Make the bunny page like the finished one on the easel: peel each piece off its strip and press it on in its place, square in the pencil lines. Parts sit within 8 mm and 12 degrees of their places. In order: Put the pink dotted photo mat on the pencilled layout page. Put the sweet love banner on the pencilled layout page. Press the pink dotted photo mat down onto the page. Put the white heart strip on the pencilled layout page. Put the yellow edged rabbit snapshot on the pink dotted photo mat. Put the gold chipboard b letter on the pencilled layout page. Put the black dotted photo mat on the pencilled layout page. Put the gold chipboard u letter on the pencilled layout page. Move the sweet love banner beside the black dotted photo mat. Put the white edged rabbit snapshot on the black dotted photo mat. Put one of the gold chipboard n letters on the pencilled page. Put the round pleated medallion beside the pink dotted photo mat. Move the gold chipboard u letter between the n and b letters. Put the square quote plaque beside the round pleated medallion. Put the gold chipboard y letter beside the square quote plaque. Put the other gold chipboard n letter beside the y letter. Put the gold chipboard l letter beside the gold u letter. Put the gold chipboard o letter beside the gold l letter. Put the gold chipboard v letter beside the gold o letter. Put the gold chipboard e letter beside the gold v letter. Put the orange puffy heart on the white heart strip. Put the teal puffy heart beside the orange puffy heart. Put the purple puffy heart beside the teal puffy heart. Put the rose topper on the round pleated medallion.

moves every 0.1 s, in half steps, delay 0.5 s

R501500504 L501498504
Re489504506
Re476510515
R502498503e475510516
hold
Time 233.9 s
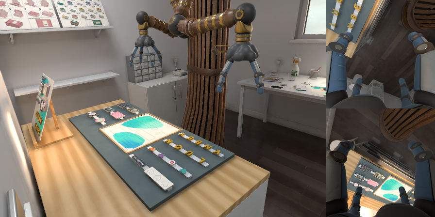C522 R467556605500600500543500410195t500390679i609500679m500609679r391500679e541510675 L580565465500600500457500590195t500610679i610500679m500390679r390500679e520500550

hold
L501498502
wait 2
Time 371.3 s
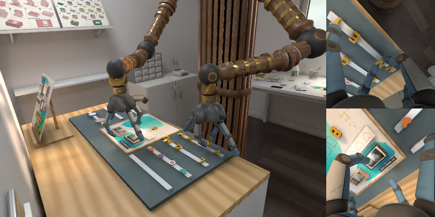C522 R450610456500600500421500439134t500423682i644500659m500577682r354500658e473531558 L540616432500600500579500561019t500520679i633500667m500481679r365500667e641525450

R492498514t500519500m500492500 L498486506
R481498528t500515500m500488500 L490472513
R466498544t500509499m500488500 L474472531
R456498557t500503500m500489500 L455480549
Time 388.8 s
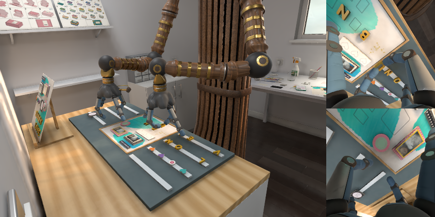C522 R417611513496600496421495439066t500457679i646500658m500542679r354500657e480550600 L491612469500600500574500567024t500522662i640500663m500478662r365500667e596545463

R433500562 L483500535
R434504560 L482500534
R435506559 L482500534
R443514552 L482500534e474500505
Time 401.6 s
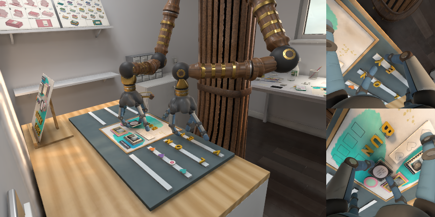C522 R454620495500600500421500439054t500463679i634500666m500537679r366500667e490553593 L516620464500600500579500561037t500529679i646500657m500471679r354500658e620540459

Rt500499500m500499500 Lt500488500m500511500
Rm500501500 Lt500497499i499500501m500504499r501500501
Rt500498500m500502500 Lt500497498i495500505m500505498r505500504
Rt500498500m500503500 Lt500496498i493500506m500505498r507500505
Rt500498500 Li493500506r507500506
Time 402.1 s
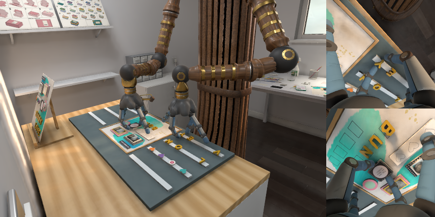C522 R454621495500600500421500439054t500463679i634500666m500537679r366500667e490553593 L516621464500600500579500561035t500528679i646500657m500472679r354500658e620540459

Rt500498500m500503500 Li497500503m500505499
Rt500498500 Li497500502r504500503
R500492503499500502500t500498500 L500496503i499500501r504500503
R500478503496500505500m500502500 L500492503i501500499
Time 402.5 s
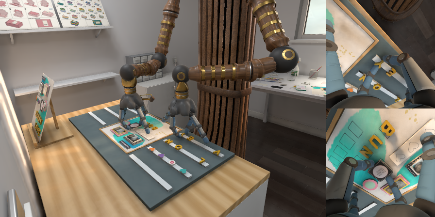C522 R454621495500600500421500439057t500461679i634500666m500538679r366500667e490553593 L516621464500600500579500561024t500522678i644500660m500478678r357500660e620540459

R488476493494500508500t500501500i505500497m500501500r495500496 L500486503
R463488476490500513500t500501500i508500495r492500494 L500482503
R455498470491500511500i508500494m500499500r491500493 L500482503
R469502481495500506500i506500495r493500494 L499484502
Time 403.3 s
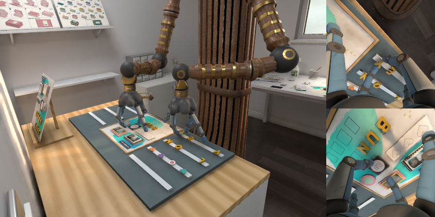C522 R449618491493600495421491439062t500459679i640500663m500541679r360500663e488552592 L516618464500600500579500561022t500521679i636500666m500479679r365500667e620539458

Rt500499501
Rr497500497
hold
Rt500498501
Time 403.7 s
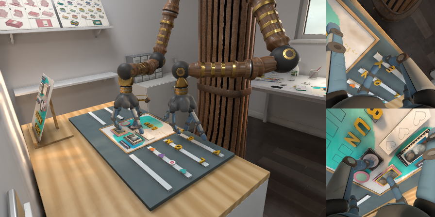C522 R446619489492599494421490439061t500460678i646500658m500541679r358500661e487551591 L516616464500600500579500561022t500521679i636500666m500479679r365500667e620539458

R500504503t500498502r497500497 L500496503
R500488503 L497484508500504500500
R500468503499500502500t500494502m500504500r497500497 L490472513
R500440507501500498500t500490500m500509500r497500497 L474474528498504499500
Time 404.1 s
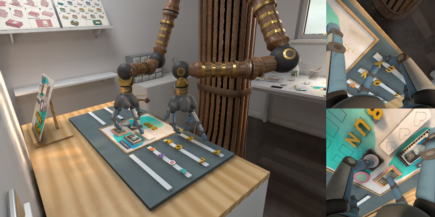C522 R446619489492600494421490439060t500460678i646500658m500540679r358500661e487551591 L516616464500600500579500561022t500521679i636500666m500479679r365500667e620539458

R495418516502500497500t500487499m500514500r497500497e476490499 L458482546498506499500
R487406533504500495500t500485499m500517500r497500497 L450488552
R478408551505500494500t500484499m500518500r497500497 L449494554499504502500
R470428572505500494500t500483500m500519500 L448496551499506502500
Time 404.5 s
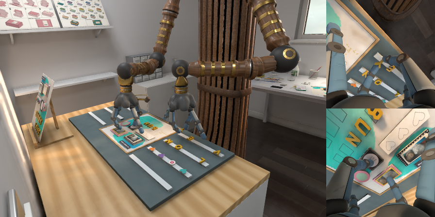C522 R446616489492599494421490439064t500458680i646500658m500541679r360500663e487551591 L515613464500600500580500560022t500521679i636500666m500479679r365500667e619539457

R463450590505500494500t500483500m500519500 L449498549
R459474602505500494500t500483500m500519500 L451498551500502500500m501505497
R457490606506500495500t500483500m500518500r494500495 L451498551
R456498607505500496500t500482500m500518500 L448500551
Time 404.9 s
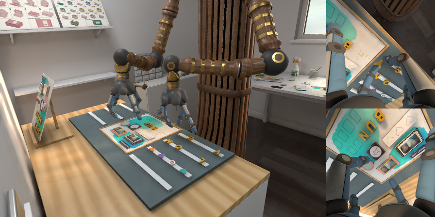C522 R443598495495600496421494439100t500439679i646500658m500559679r362500665e484551593 L505611474500600500582500557022t500521679i636500666m500479679r365500667e608543460

R458500604t500484500m500518500 L449500549
R466500587t500483500m500518500r495500496e517506528 L461498541
R473498568t500487500m500516499r495500496e505502524 L471498531
R478500559t500491500r495500496e497500528 L475500526
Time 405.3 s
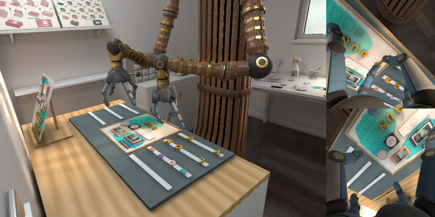C522 R435591515499600499421498439145t500417679i646500658m500582679r363500665e488553601 L494610485501600500583499555022t500521679i636500666m500479679r365500667e595547466

R478500559t500494500r496500496e492500534 L473500525
R477498563t500496499e489498537 L471498528
R475498566t500499500e490498536 L470498532
R474498571e493498535 L469500534
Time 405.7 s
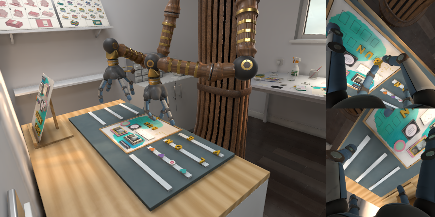C522 R427591534500600499421499439190t500396679i646500658m500605679r358500661e493555607 L484610494501600499583499556022t500521679i636500666m500479678r365500667e585549471

R469498580e495498536 L464500538
R465498589e496496538 L458500541
R461500596e497496533 L453502545
R461500601e498496529 L452504546
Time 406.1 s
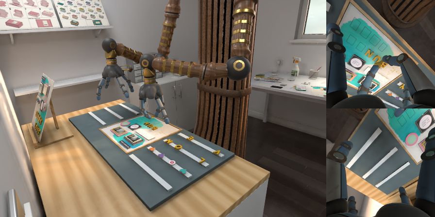C522 R421591547499600500421499439195t500390679i646500658m500609678r355500658e494556614 L478611500501600500583499556022t500521679i636500666m500479678r365500667e578549473

R466498590 L453510545
R472498572 L457518543
R484498548 L472520529
R492498527 L489518511
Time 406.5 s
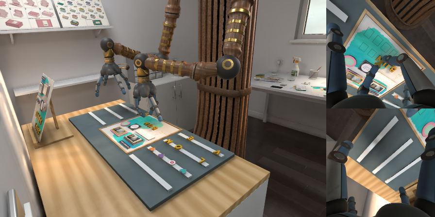C522 R412591569499600499421499439195t500390679i646500658m500609678r354500658e495555622 L467611510501600499583499555022t500521679i636500666m500479678r365500667e566547475

R500496510 L499510502
R503496502
hold
hold
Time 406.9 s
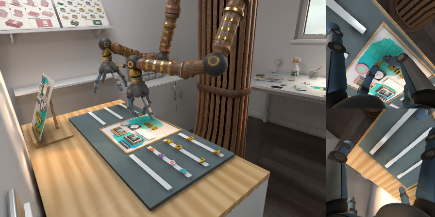C522 R406591582500600499421499439195t500390679i646500658m500609678r354500658e495555626 L459615518501600499583499555022t500521679i636500666m500479678r365500667e555544478

hold
hold
R504498498 L504498498
R507498498 L505498496
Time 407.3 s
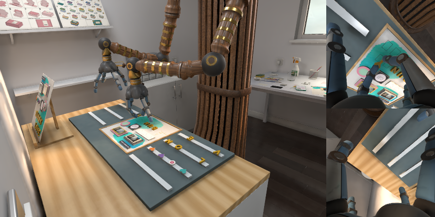C522 R406591584499600500421500439195t500390679i646500658m500609678r354500658e495555626 L459616518500600500583500555022t500521679i636500666m500479678r365500667e555544479

R507498498
hold
hold
hold
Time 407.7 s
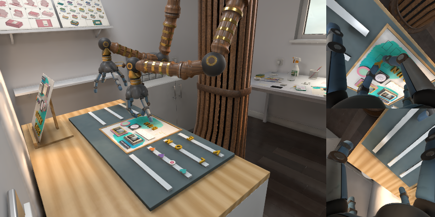C522 R406591584499600500421500439195t500390679i646500658m500609678r354500658e495555626 L458616518500600499583500555022t500521679i636500666m501479678r365500667e555544479

L503512500502498501500m499504499
L503522500
L503524500500498500500e496500499
L501518498t500498499i502500498m500504498e494498498
Lt500499499i501500499m500501499e498498499
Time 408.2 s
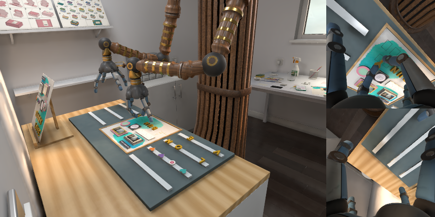C522 R406591583499600500421500439195t500390679i646500658m500609678r354500658e495555626 L459616517500600499583500555022t500521679i636500666m501479678r365500667e555544479

L503502500t500501500i501500500m500499500
L504500501t500501500m500498500
Lt500502500m500497500
Lt500503500i501500500m500497500
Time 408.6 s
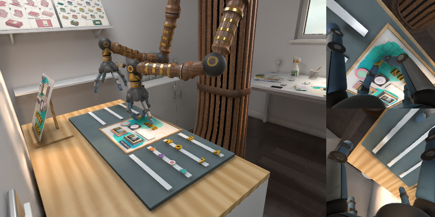C522 R406591583499600500421500439195t500390679i646500658m500609678r354500658e495555626 L459621517500600500582500557022t500521679i636500666m500479679r365500667e555545479

Lt500505500i498500502m500495500
Lt500505500i499500501m500495500
Lt500505500i501500500m501495500
Lt500503501m500498501
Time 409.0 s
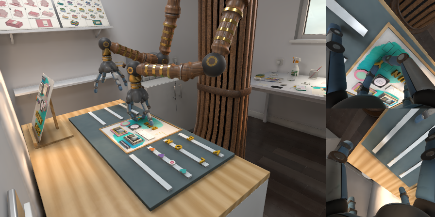C522 R406591583499600500421500439195t500390679i646500658m500609678r354500658e495555626 L459621517500600500582500557025t500522679i635500666m500477679r365500667e556545479

L503496500499500502500i511500491m500501500r489500491
L503484500499500504500t500498499i509500492m500503499r491500493
L501474498497500508500t500496498i505500496m500504498r497500498
L487480487491500511500t500499500i504500496m500501500r496500496
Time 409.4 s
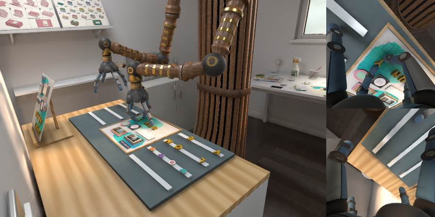C522 R406591583499600500421500439195t500390679i646500658m500609678r354500658e495555626 L459621517500600500582500557033t500526678i635500667m500473678r365500667e556545479

L473492479490500513500m500499501
L475502483494500508500
L487506490e486490492
L496508495i503500497
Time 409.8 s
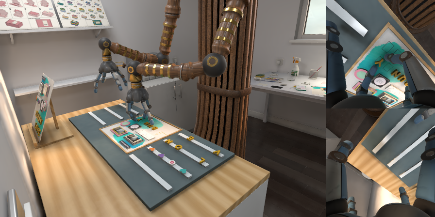C522 R406591583499600500421500439195t500390679i646500658m500609678r354500658e495555626 L458618517497600499582503557032t500526678i643500660m500474678r357500660e557545479

L501510498i503500497
L504508501
Li503500497
Li503500497
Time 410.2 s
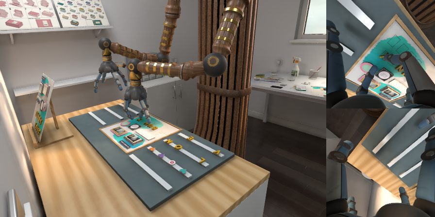C522 R406591583499600500421500439195t500390679i646500658m500609678r354500658e495555626 L453618514492599494582510556034t500527679i642500661m500473679r355500658e555544478

L501506498i503500497
L501504498t500503502i503500497
L502490497i503500497
L507472490t500505502m500498500
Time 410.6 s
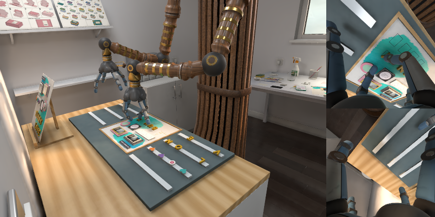C522 R406591583499600500421499439195t500390679i646500658m500609678r354500658e495555626 L453619514492600494582510556032t500525678i640500662m500473679r354500657e555544478

L524462468500498500500t500503500i505500496
L543460444502496497500t500501499i506500495e542506474
L554472430504496495500t500499499e551506473
L557486423505498494500i505500496e554506476
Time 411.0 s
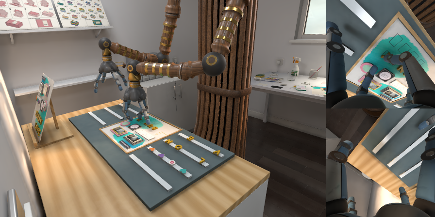C522 R406591583499600500421500439195t500390679i646500658m500609678r354500658e495555626 L453619514492600494582510556033t500526678i638500665m500473679r354500657e555544478

L558494421505496494500i505500496e553504480
L558498421503496492500i505500496e550504481
L558500421503496492500i503500497e547502481
L558500421503496492500e545500481
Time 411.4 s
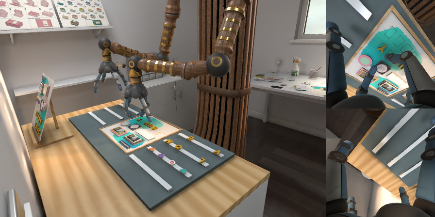C522 R406591583499600500421500439195t500390679i646500658m500609678r354500658e495555626 L460611503493600496581508558038t500529679i640500663m500472679r354500657e564546474

L559498419502498494500e547498481
L559500419e550496481
L558500421e550494481
R503498500 L557500423e549492479
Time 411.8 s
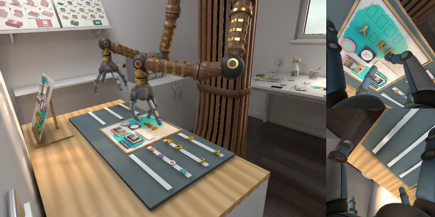C522 R406591583499600500421500439195t500390679i646500658m500609678r354500658e495555626 L471611489497600499580503560037t500529679i644500659m500471679r354500657e577547470

L557502423e547490478
L556506424e546490480
L551514433e539490482
L543520444
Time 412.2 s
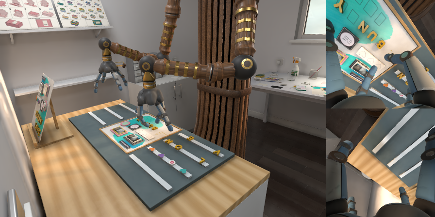C522 R406591583499600500421500439195t500390679i646500658m500609678r354500658e495555626 L484611469499600500579501561037t500529679i646500658m500471679r354500657e589547467

L527520465
L512516484
L504510498
hold
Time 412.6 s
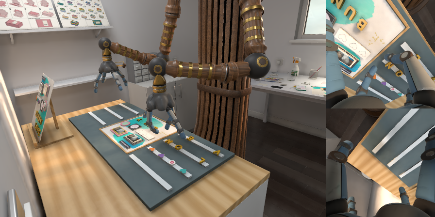C522 R406591583499600500421500439195t500390679i646500658m500609678r354500658e495555626 L496612453499600500579501561037t500529679i646500658m500471679r354500657e600545463

hold
hold
hold
L502508501
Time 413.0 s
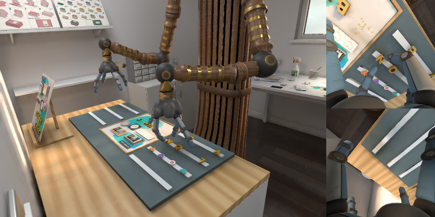C522 R406591583499600500421500439195t500390679i646500658m500609678r354500658e495555626 L499616448500600500579500561037t500529679i646500658m500471679r354500657e603545462

L503520502
L502522504
L502516501
hold
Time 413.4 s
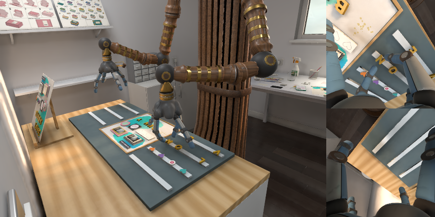C522 R406591583499600500421500439195t500390679i646500658m500609678r354500658e495555626 L499616448500600500579500561037t500529679i646500658m500471679r354500657e603545462

hold
L502498501t500498500m500502500
Lt500492500m500508500
Lt500488500m500512500
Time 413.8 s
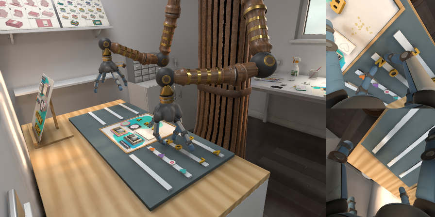C522 R406591583499600500421500439195t500390679i646500658m500609678r354500658e495555626 L499621448500600500579500561037t500529679i646500658m500471679r354500657e603545464

Lt500488500m500512500
Lt500497499i498500502m500505498r501500501
L502500501i494500505m500503497r502500503
L502500501i493500506r503500503
L502494501i494500505r506500505
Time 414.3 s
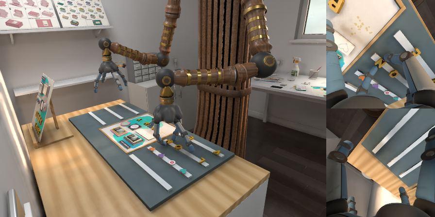C522 R406591583499600500421500439195t500390679i646500658m500609678r354500658e495555626 L499621448500600500579500561028t500524679i646500658m500475679r354500657e603545464

L502488501i494500504m500502499r508500506
L503484500r507500506
L503482500
L502482501
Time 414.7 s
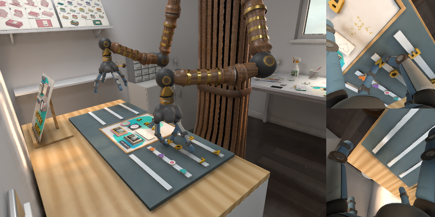C522 R406591583499600500421500439195t500390679i646500658m500609678r354500658e495555626 L499621448500600500579500561020t500520679i642500661m500480679r355500658e603545464

L502484501i499500501r501500501
Lr499500499
hold
hold
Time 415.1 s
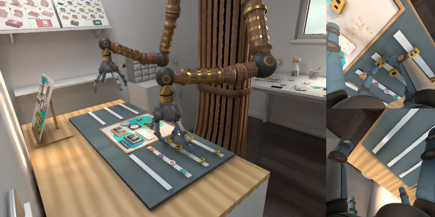C522 R406591583499600500421500439195t500390679i646500658m500609678r354500658e495555626 L499618448500600500579500561020t500520679i635500666m500480678r363500665e603545463

L500484507r501500500
L494472518
L477472543t500498498r502500501
L463482568e461506508
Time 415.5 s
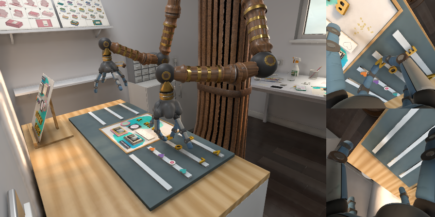C522 R406591583499600500421500439195t500390679i646500658m500609678r354500658e495555626 L499616448500600500579500561020t500520679i634500666m500480678r364500666e603545463

L455490582500502500500
L454494583
L455498582
L455498582
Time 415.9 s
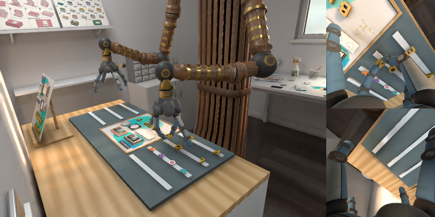C522 R406591583499600500421500439195t500390679i646500658m500609678r354500658e495555626 L498612451500600500579500561020t500520679i634500667m500480678r365500666e601545464

L457500583e448504518
L458500581e446500514
L456500580e444500517
L455498582e443500519
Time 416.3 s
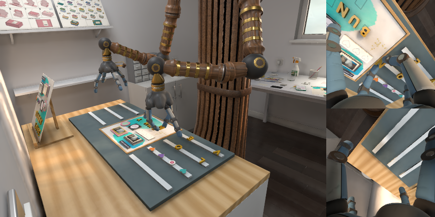C522 R406591583499600500421500439195t500390679i646500658m500609678r354500658e495555626 L487611470500600500580500560020t500520678i634500667m500480678r365500666e591548468

L455502582e441496518
L456506580e442492516
L462512572e448492515
L469518560
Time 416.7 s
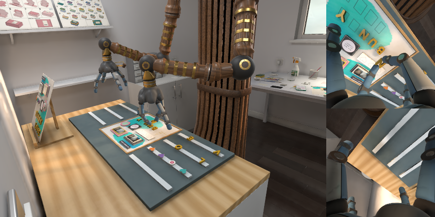C522 R406591583499600500421500439195t500390679i646500658m500609678r354500658e495555626 L478611486501600500580500560020t500520678i634500667m500480678r365500666e579548472

L480520535
L493516512
L502510501
hold
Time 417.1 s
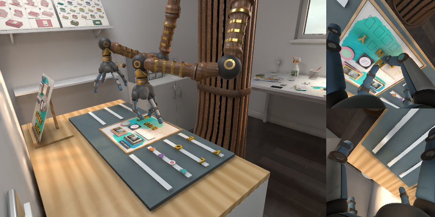C522 R406591583499600500421500439195t500390679i646500658m500609678r354500658e495555626 L468612503501600500580499560020t500520678i634500667m500480678r365500666e566547476

hold
hold
L503510500
L503522500500498500500
